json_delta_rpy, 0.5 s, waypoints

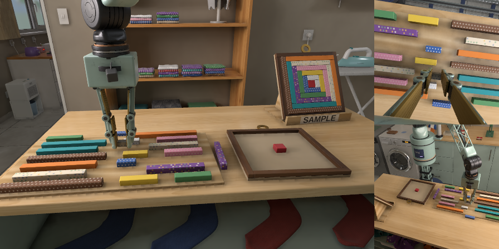R 751 698 52, 0 0 -100, 0 100 0, 28. Base. Camera 105 560 371, 91 -7 -40, -8 -100 0

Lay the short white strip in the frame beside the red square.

{"arm": {"position": {"x": -6.8, "y": -98.2, "z": 32.4}, "rotation": {"roll": -0.1, "pitch": 0.3, "yaw": 17.1}, "grip": 0.11}}
